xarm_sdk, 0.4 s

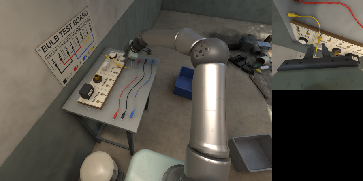R 604 445 938, 6 58 -81, -92 -29 -27, 28. Camera 2 172 1504, 55 18 -81, 31 -95 0
arm.set_servo_cartesian([603.6, 444.8, 938.2, -161.8, 31.2, -63.1])
arm.set_gripper_position(213)

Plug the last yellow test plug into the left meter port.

arm.set_servo_cartesian([613.5, 437.5, 952.2, -156.8, 18.3, -51.5])
